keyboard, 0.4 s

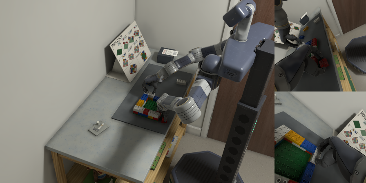R 111 1198 1532, -3 100 0, -91 -3 41, 32, tips 14 21 124, 23 68 125, 6 68 124, -10 40 66, -21 39 60. L 201 1220 1323, -1 100 0, -14 0 -99, 39, tips 15 -20 124, 23 -74 126, 6 -74 125, -10 -40 66, -21 -39 59. Base. Camera 1269, 2 62 79, 100 -3 0

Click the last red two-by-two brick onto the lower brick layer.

R> d1 f6 z4 thumb 1 1 0 index 0 3 0 middle 0 3 1 L> x1
